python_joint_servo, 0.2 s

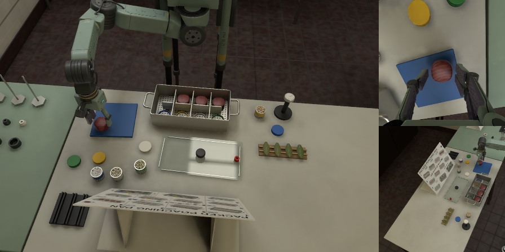R joints 81 106 -83 91 -73 96 23, 668 -297 55, 0 0 -100, -20 -98 0, 60. Torso joints 609. Base. Camera 1271 94 933, -57 -6 -82, -10 99 0
arm.servo_j([1.421, 1.858, -1.457, 1.590, -1.277, 1.678, 0.406])
arm.gripper.move(0.060)
torso.move(0.609)
base.move(0.000, 0.000, 0.000)

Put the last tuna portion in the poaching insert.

arm.gripper.move(0.043)
